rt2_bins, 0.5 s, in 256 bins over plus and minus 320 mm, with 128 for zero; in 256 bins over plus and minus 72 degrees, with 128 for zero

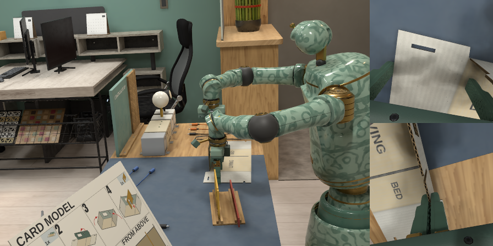R 563 -65 92, 0 1 -100, 100 -3 0, 2. L 530 175 14, 1 -4 -100, -2 -100 4, 110. Base. Camera 439 1790 740, 12 -94 -30, -99 -11 -6

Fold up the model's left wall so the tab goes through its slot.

0 128 128 128 128 128 128 255 128 125 138 128 128 128 1 128 128 128
